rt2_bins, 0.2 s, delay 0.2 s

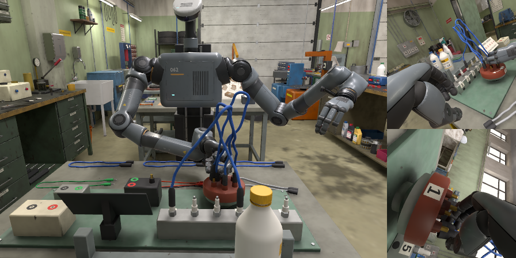R 552 113 122, 94 -27 -22, 31 94 16, 21, tips 9 29 122, 25 68 125, 6 67 125, -14 43 56. L 418 470 223, 17 -39 -90, -82 45 -35, 24, tips 17 -27 124, 25 -67 124, 6 -67 124, -13 -40 67. Base. Camera 1281 106 473, -96 -8 -28, -8 100 -1

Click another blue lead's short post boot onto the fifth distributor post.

0 127 128 134 129 126 128 238 128 128 128 128 128 128 128 128 128 128 128 128 128 128 128 128 128 128 192 128 128 128 128 128 128 128 128 128 128 128 128 128 128 128
